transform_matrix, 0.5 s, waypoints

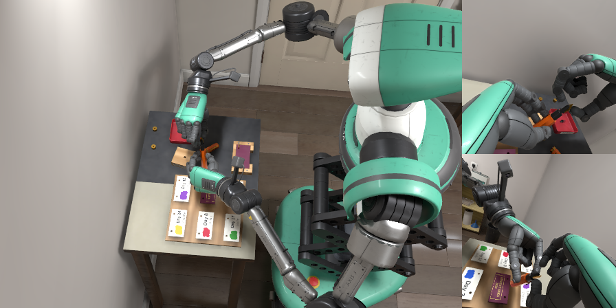R 506 -24 853, -16 45 -88, 24 88 41, 12, tips 18 28 107, 18 65 108, 7 44 74, -10 40 66, -21 39 60. L 497 0 821, 15 -87 -46, -98 -17 0, 10, tips 16 -31 126, 24 -57 126, 5 -56 126, -10 -43 57, -21 -39 54. Base. Camera 381 687 1988, 3 -52 -85, -99 -11 4
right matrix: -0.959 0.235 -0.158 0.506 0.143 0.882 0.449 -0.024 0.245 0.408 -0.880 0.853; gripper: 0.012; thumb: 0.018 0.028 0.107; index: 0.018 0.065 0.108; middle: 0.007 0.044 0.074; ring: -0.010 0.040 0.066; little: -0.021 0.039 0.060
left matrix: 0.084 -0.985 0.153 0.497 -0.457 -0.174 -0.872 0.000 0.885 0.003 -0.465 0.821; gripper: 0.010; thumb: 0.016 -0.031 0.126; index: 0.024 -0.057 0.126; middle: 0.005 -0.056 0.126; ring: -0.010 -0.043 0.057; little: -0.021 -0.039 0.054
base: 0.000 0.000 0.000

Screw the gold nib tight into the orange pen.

right matrix: -0.911 -0.382 -0.153 0.505 -0.408 0.791 0.456 -0.022 -0.053 0.478 -0.877 0.856; gripper: 0.011; index: 0.018 0.066 0.108; middle: 0.007 0.044 0.073; ring: -0.010 0.041 0.066; little: -0.021 0.039 0.059
left matrix: 0.084 -0.985 0.152 0.497 -0.457 -0.174 -0.872 0.000 0.886 0.004 -0.464 0.821; gripper: 0.000; thumb: 0.017 -0.056 0.117; index: 0.021 -0.047 0.122; middle: 0.005 -0.044 0.119; ring: -0.010 -0.042 0.057
